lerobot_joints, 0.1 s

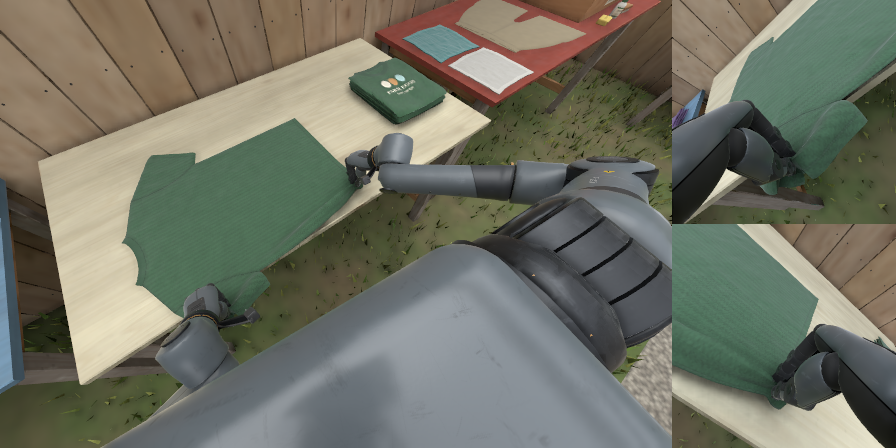R joints 2 73 -37 114 31 -37 45, 508 -332 844, 0 0 -100, 99 16 0, 0, tips 16 36 124, 24 53 126, 6 53 126, -13 47 121. L joints -6 56 -63 138 -20 -78 84, 331 146 849, 0 1 -100, -99 -12 0, 0, tips 15 -37 124, 24 -50 125, 6 -51 125, -13 -47 121. Torso joints 714. Base. Camera 107 -33 1450, 42 -24 -87, -50 -87 0
{"right_j1.pos": 2.5, "right_j2.pos": 72.8, "right_j3.pos": -37.0, "right_j4.pos": 113.6, "right_j5.pos": 30.6, "right_j6.pos": -37.2, "right_j7.pos": 45.4, "right_grip.pos": 0, "right_thumb_x.pos": 16.4, "right_thumb_y.pos": 36.4, "right_thumb_z.pos": 124.4, "right_index_x.pos": 24.0, "right_index_y.pos": 52.8, "right_index_z.pos": 125.6, "right_middle_x.pos": 5.6, "right_middle_y.pos": 53.1, "right_middle_z.pos": 125.6, "right_ring_x.pos": -12.6, "right_ring_y.pos": 47.4, "right_ring_z.pos": 120.6, "left_j1.pos": -5.5, "left_j2.pos": 56.5, "left_j3.pos": -62.7, "left_j4.pos": 137.6, "left_j5.pos": -19.8, "left_j6.pos": -77.6, "left_j7.pos": 83.9, "left_grip.pos": 0, "left_thumb_x.pos": 15.1, "left_thumb_y.pos": -37.1, "left_thumb_z.pos": 124.4, "left_index_x.pos": 23.8, "left_index_y.pos": -50.5, "left_index_z.pos": 124.9, "left_middle_x.pos": 5.6, "left_middle_y.pos": -51.3, "left_middle_z.pos": 125.1, "left_ring_x.pos": -12.6, "left_ring_y.pos": -47.2, "left_ring_z.pos": 121.4, "t1.pos": 713.5, "forward.pos": 0.0, "left.pos": 0.0, "turn_left.pos": 0.0}

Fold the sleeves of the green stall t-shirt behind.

{"right_j1.pos": 3.8, "right_j2.pos": 73.2, "right_j3.pos": -37.5, "right_j4.pos": 113.6, "right_j5.pos": 32.4, "right_j6.pos": -38.2, "right_j7.pos": 44.7, "right_grip.pos": 0, "right_thumb_x.pos": 21.4, "right_thumb_y.pos": 73.6, "right_thumb_z.pos": 106.6, "right_index_x.pos": 21.9, "right_index_y.pos": 29.0, "right_index_z.pos": 114.4, "right_middle_x.pos": 5.6, "right_middle_y.pos": 41.2, "right_middle_z.pos": 119.3, "right_ring_x.pos": -12.1, "right_ring_y.pos": 47.2, "right_ring_z.pos": 120.5, "left_j1.pos": -4.4, "left_j2.pos": 56.7, "left_j3.pos": -60.9, "left_j4.pos": 139.6, "left_j5.pos": -16.3, "left_j6.pos": -79.3, "left_j7.pos": 82.2, "left_grip.pos": 0, "left_thumb_x.pos": 21.4, "left_thumb_y.pos": -74.5, "left_thumb_z.pos": 105.9, "left_index_x.pos": 21.8, "left_index_y.pos": -28.3, "left_index_z.pos": 114.2, "left_middle_x.pos": 5.6, "left_middle_y.pos": -39.9, "left_middle_z.pos": 118.5, "left_ring_x.pos": -12.2, "left_ring_y.pos": -48.0, "left_ring_z.pos": 121.3, "t1.pos": 713.5, "forward.pos": 0.0, "left.pos": 0.0, "turn_left.pos": 0.0}
